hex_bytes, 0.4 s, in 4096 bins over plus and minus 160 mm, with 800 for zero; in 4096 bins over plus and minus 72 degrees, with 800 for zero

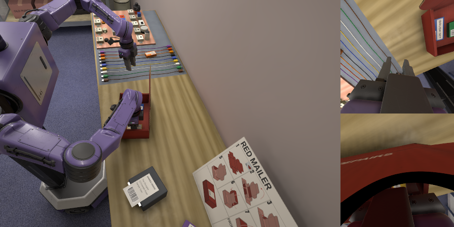R -105 807 529, 0 100 0, 6 0 -100, 39. L -153 679 843, 8 100 1, -44 4 -90, 34. Base. Camera 832, 7 79 61, 100 -9 0

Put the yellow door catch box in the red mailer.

80080380C8008008009F882D80379B7FD803824A3B800800800
